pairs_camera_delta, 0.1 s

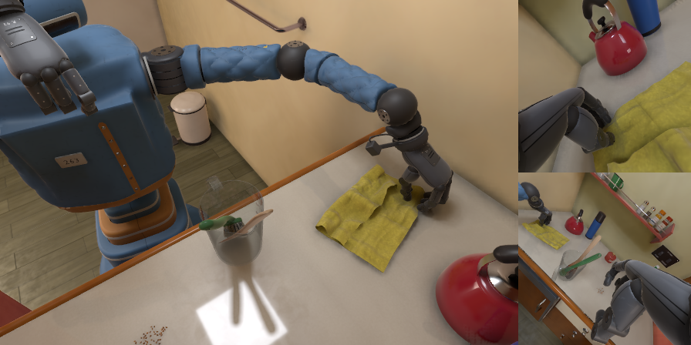R -280 -98 497, 5 67 74, 68 52 -52, 28, tips 17 16 108, 27 77 109, 6 44 75, -13 40 66. L 345 60 715, 5 67 74, -76 -45 47, 16, tips 16 -29 124, 25 -61 125, 6 -61 125, -14 -60 121. Camera 602, -5 -67 -74

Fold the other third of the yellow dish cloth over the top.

R: position x=+1 y=+0 z=+0 grip=+1 thumb thumb_x=+0 thumb_y=+0 thumb_z=+0 index index_x=+0 index_y=+0 index_z=+0 middle middle_x=+0 middle_y=+0 middle_z=+0 ring ring_x=+0 ring_y=+1 ring_z=-1 | L: position x=+1 y=+3 z=+4 rotation rx=+0.2 ry=+0.2 rz=+0.0 grip=-10 thumb thumb_x=+0 thumb_y=-6 thumb_z=+0 index index_x=-1 index_y=+5 index_z=+0 middle middle_x=+0 middle_y=+5 middle_z=+0 ring ring_x=+1 ring_y=+6 ring_z=-1
